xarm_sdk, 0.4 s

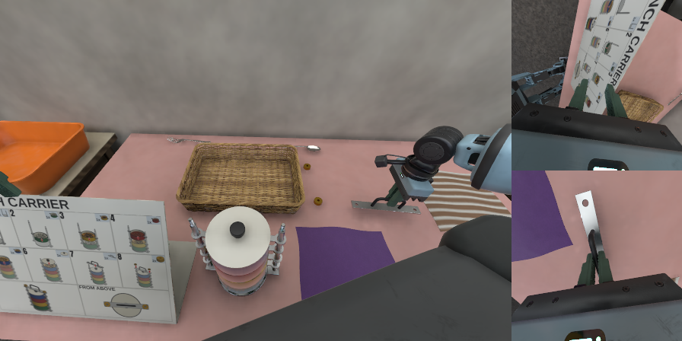R 370 -514 883, 1 1 -100, 91 -42 1, 8. L 439 279 1131, 0 0 -100, 97 -25 0, 32. Base. Head -18 46. Camera 161 -25 1371, 66 -22 -72, -31 -95 0
right.set_servo_cartesian([370.3, -514.4, 882.7, 179.7, -0.6, 65.2])
right.set_gripper_position(60)
left.set_servo_cartesian([439.4, 279.1, 1131.5, -179.9, 0.1, 75.8])
left.set_gripper_position(250)
base.move(0.0, 0.0, 0.0)
head.move(-18.1, 45.8)

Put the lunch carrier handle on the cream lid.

right.set_servo_cartesian([369.2, -483.9, 942.4, 179.7, -0.1, 65.2])
right.set_gripper_position(0)
left.set_servo_cartesian([439.5, 279.2, 1131.4, -179.9, 0.1, 75.8])
base.move(0.1, -0.1, 0.0)
